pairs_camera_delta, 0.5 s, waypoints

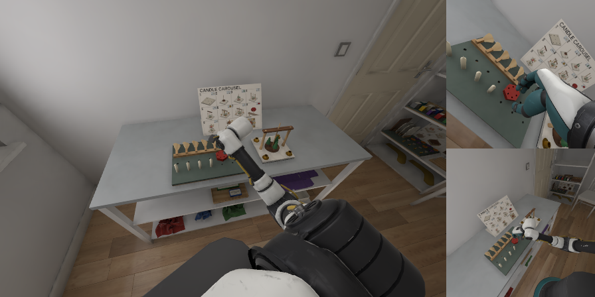R 0 1 744, -2 69 72, -42 -66 62, 30, tips 15 25 125, 24 69 126, 6 70 125, -10 40 66, -21 39 59. Base. Head -36 45. Camera 683, 1 -69 -72

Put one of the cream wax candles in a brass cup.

position x=-113 y=+30 z=+1 rotation rx=+0.6 ry=-19.8 rz=-20.7 grip=-1 thumb thumb_x=+0 thumb_y=+0 thumb_z=+0 index index_x=+0 index_y=+1 index_z=+0 middle middle_x=+0 middle_y=+1 middle_z=+0 ring ring_x=+0 ring_y=+0 ring_z=+0 little little_x=+0 little_y=+1 little_z=-1 | base forward=+0 left=+0 turn_left=+0.0
